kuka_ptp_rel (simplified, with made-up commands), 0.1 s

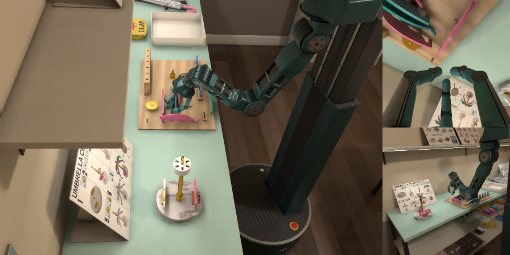R joints 11 20 111 -41 -103 -101, 522 -153 132, 40 -7 -91, 18 98 1, 20, tips 0 -18 152, 16 9 152, -16 9 152. Torso joints 692. Base. Camera 881 903 1183, -27 -64 -72, -94 32 7

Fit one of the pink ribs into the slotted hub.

PTP_REL {A1 0.36, A2 0.03, A3 -1.76, A4 -0.21, A5 0.13, A6 0.15}
GRIP(20.7)
